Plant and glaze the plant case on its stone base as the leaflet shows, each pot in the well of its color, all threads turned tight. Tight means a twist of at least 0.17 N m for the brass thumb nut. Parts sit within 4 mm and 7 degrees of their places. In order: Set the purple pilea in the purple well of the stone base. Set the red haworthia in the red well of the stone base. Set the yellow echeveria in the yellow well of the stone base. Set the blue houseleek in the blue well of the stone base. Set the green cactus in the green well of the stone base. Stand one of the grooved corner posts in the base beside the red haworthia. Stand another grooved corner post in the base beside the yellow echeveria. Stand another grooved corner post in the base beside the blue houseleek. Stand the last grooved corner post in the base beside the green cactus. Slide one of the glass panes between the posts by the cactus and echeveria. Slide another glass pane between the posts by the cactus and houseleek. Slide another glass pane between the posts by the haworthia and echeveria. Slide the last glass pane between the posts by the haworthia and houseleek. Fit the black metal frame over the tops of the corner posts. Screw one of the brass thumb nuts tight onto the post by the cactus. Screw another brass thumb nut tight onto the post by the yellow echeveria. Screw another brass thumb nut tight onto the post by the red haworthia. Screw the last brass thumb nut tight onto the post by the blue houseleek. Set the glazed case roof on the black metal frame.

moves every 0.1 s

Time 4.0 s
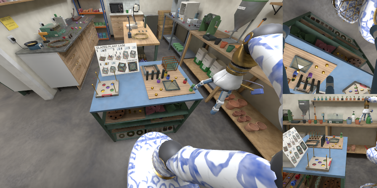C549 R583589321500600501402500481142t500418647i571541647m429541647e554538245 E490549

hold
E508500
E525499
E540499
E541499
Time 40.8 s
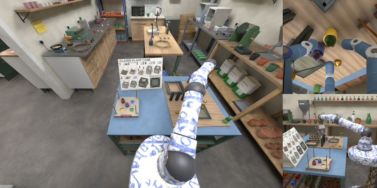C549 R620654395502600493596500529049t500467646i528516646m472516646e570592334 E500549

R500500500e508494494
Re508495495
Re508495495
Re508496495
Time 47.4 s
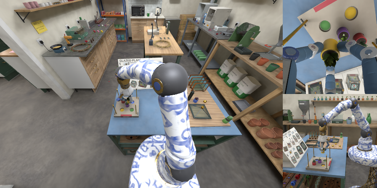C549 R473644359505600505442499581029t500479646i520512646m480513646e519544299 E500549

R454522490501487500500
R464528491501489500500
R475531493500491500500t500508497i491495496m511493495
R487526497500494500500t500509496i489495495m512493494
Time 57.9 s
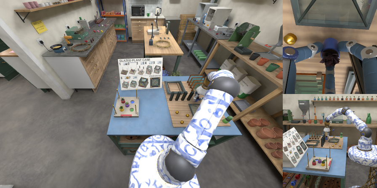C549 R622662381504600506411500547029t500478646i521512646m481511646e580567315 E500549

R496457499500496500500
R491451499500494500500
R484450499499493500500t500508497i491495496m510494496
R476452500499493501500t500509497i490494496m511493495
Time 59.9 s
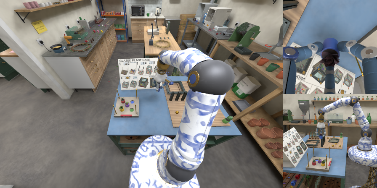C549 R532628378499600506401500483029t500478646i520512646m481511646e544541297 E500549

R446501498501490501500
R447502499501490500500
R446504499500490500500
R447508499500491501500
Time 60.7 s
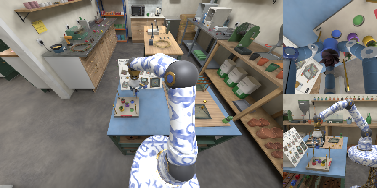C549 R487638376497600507410500457029t500478646i520512646m481511646e530547307 E500549

R474542499500493500500
R485542499500495500500i489494495
R493535500501496501500
R498525500
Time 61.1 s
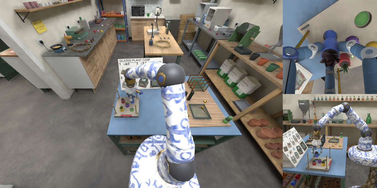C549 R479657375496600506414500449029t500478646i520512646m481511646e526554315 E500549

R500514500
Rt500508497i491495496m509494495
Rt500506498i493496497m507495497
hold
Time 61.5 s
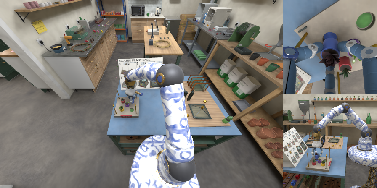C549 R479659376496600507414500449029t500478646i521512646m481511646e525555316 E500549

hold
R500501500
R501503500
R501505501499500499500
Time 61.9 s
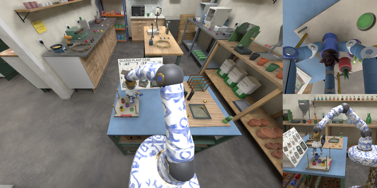C549 R479660376496600507414500449029t500478646i520512646m481511646e525555316 E500549

R501505501
R500505501
R500505500
R500506500
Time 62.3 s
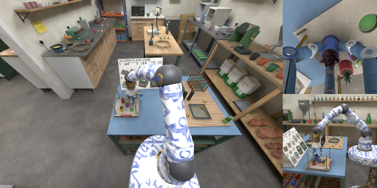C549 R479663376497600506414500449029t500478646i520512646m481511646e525557318 E500549

R500506500
R501505500
R501505500
R500505500
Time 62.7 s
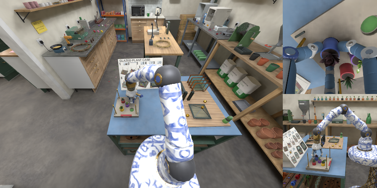C549 R479665376497600506414500449029t500478646i520512646m481511646e524558319 E500549

R500505500
R500505500
R500504499
hold
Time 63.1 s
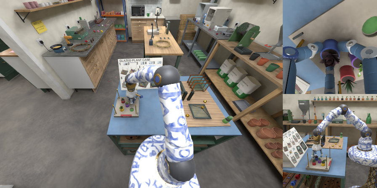C549 R479667376497600506414500449029t500478646i520512646m481511646e524559319 E500549

hold
Rt500506498i494496498m507496497
R500500500t500502499i498499499m502499499
Rt500499500i501500500m499500500
R500498500t500498500i501501500m499501500
R500490500t500498500i502501500m498501500
R502480499t500498500i502501500m498501500
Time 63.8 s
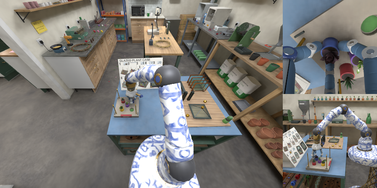C549 R479665376497600506414500449033t500476646i522512646m479512647e524558319 E500549

R509470497t500494500i505503500m494503500
R518465495t500493500i506504500m493504500
R531468492499503500500t500494500
R543475490499506500500i502501500
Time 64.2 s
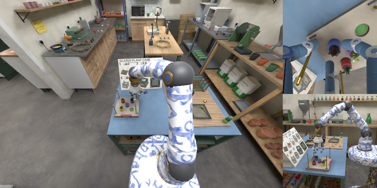C549 R489651373497600506412500452048t500468647i528516646m473516647e530550311 E500549

R549483488499508500500
R552488486499510499500
R553493486499511499500
R553496487499512500500
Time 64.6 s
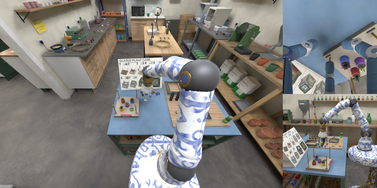C549 R509646369498600506407500464049t500468647i528516646m472516647e539543300 E500549

R554498487499513500500
R554498486499514499500
R553498486499514499500
R553499487499515499500
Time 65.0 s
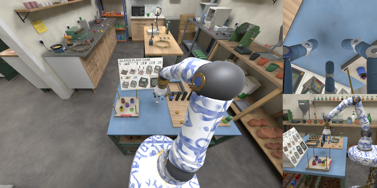C549 R532645363499600506401500483049t500468647i528516646m472516647e544539291 E500549

R553499487499515499500
R553499487499515500500
R553498486499516500500
R553498487500517499500
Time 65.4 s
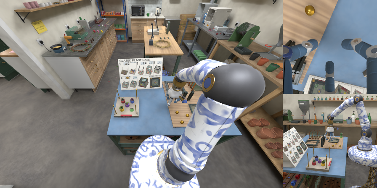C549 R559645357500600505400499510049t500468647i528516646m472516647e548537286 E500549

R553499487500516499500
R553499487499516499500
R554498487499516499500
R553498487500516499500
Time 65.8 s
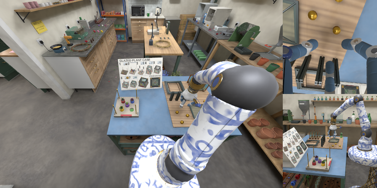C549 R579644352501600504405500531049t500468647i528516646m472516647e553538285 E500549

R553499486500516499500
R554499487500517499500
R553499487500516499500
R552498487500515499500
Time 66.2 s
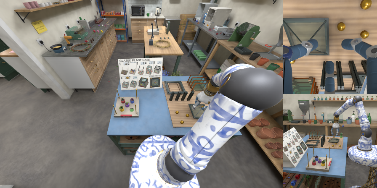C549 R605644346503600504416500555049t500468647i528516646m472516647e560540286 E500549

R553498487500515499500
R554499487501514499500
R554499487501514499500
R553498487500513499500
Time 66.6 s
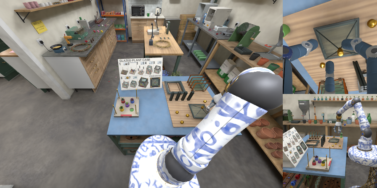C549 R629643340504600504430500572049t500468647i528516646m472516647e569544289 E500549

R553499487500512499500
R553500487501512499500
R553504487501511499500
R551509487501510499500
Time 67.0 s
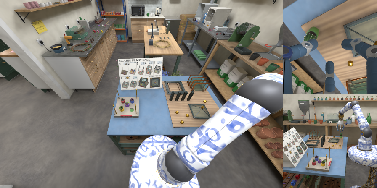C549 R652644335505600504443500582049t500468647i528516646m472516647e582552292 E500549

R542517490500507499500
R530522493
R516521496
R506517498
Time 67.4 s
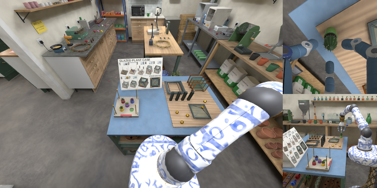C549 R663652332505600503447500585049t500468647i528516646m472516647e592561294 E500549

R500509500
R499503501
hold
hold
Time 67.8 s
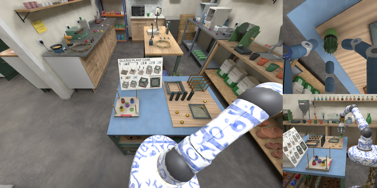C549 R663654332506600503447500585049t500468647i528516646m472516647e592562294 E500549

R500508500
R499517500
R499525500
R499528500
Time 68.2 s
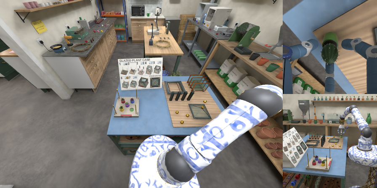C549 R663662332506600503447500585049t500468647i528516646m472516647e594564295 E500549

R500523500
R500516500
R500508500
R500502500
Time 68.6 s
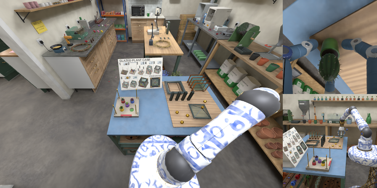C549 R663668332506600503447500585049t500468647i528516646m472516647e596567296 E500549

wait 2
R499501500t500505500i497498501m505498500
hold
Rt500505500i496498500m505497500
R500500500t500505500i495498500m505497500
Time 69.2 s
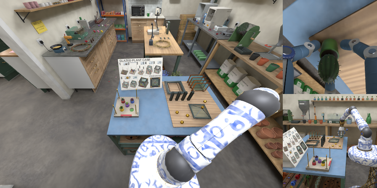C549 R663668332506600503447500585041t500472647i525514647m476514647e596567296 E500549

Rt500505500i495497500m504497500
Rt500505500i496498500m505497500
Rt500505500i495497500m505497500
Rt500500499i495497500m501500500
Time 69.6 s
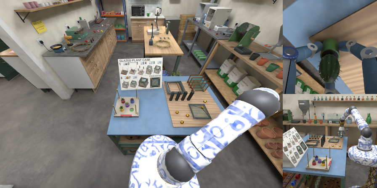C549 R663669332506600503447500585032t500477647i521512647m480512647e596567296 E500549

Rt500503499i496498498m504497498
Rt500506497i492495496m509494496
Rt500508497i492495495m510494495
hold
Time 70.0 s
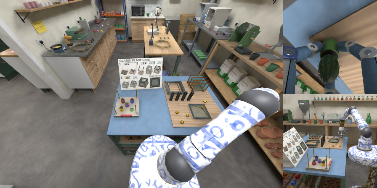C549 R663669332506600503447500585029t500477646i520511646m480511647e596567296 E500549

hold
R500499500
R500494500i492496497
R499487500
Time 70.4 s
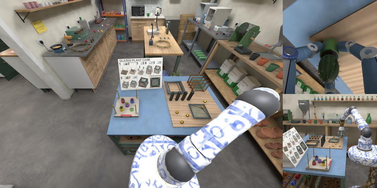C549 R663668332506600503447500585029t500477646i520511646m481511646e596566296 E500549

R495481500500499500500
R488479501500498500500
R474482504500495500500
R461486505500493500500t500508497i490495496m509493496
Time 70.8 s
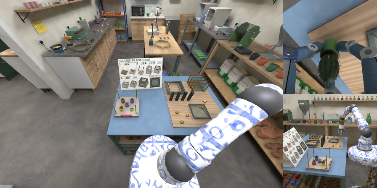C549 R657660333506600504444500583029t500477646i520511646m481511646e590560294 E500549

R452487506500491500500t500509496i489494495m510493495
R449488507499489501500t500510496i488494495m512492494
R448488507499488501500
R448488507499488501500
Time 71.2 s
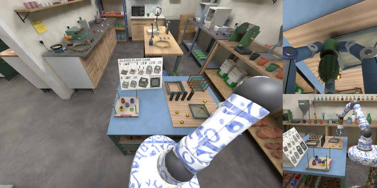C549 R638655335506600504433501575029t500478646i519511646m481511646e577548291 E500549

R448488507499488501500i489493495
R448489507499487501500
R449489507499486502500
R449488507499486502500
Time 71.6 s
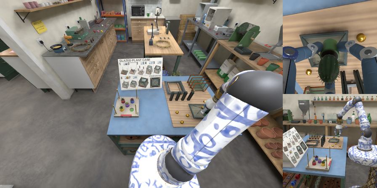C549 R616650338505600504421501561029t500478646i520511646m481511646e564541286 E500549

R449488507499486501500
R449489507499485501500
R449489507500485501500
R449488507500485501500
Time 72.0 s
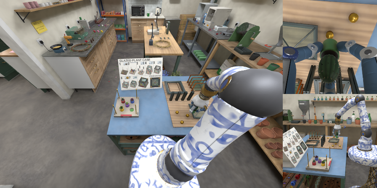C549 R591645341503600504408501539029t500478646i520511646m481511646e554536280 E500549

R449488506499485501500
R449489507499484502500
R449489508500484502500
R449488507500484501500
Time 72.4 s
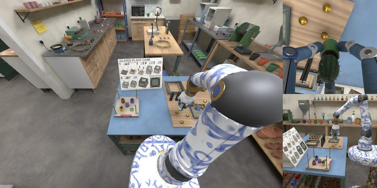C549 R571641343501600504402500520029t500478646i520511646m481511646e546534275 E500549

R449488507500484501500
R449489507500484501500
R449489508500484501500
R449488508500485501500
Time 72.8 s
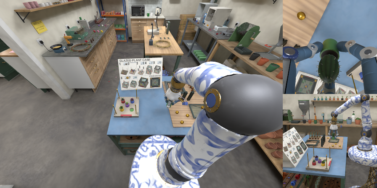C549 R549636346500600504400500496029t500478646i520511646m481511646e541533272 E500549

R449488508500485501500
R449489507500485502500
R449489507501485502500
R450489508501485501500
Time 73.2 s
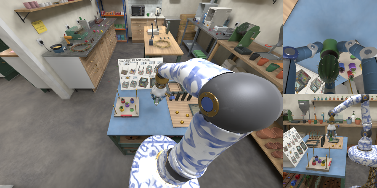C549 R523630349498600504404499471029t500478646i520511646m481511646e538534273 E500549

R449490508501486501500
R449494508500486501500
R449500508501487501500
R449508507501487501500
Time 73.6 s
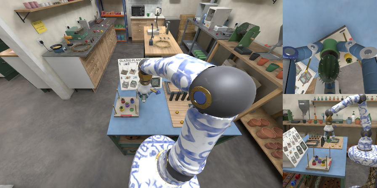C549 R501628352497600505413500452029t500478646i520511646m481511646e536535281 E500549

R454519506501488501500
R460530506501488501500
R470540505501489501500
R478545503501490501500
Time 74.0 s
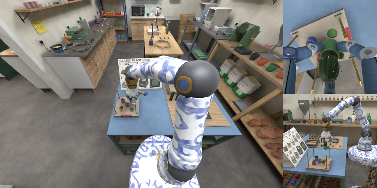C549 R483640355496600504423500437029t500478646i520511646m481511646e533541296 E500549

R488545501501491501500
R495540501501493501500
R499530501501496501500
R501519500501498501500m511491494
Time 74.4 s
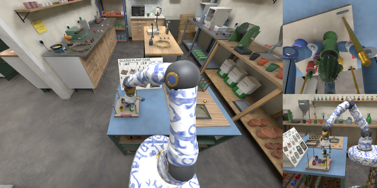C549 R480656355495600504429500429029t500478646i520511646m481511646e530546305 E500549

R501509499
R501502500500500500500t500509497i491494496m509492495
Rt500507497i493495497m508494496
hold
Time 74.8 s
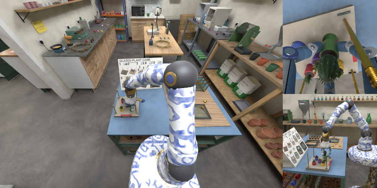C549 R480659355494600505430499428029t500477646i520511646m480510646e530547307 E500549

hold
hold
R500501500
R500503500500500499500
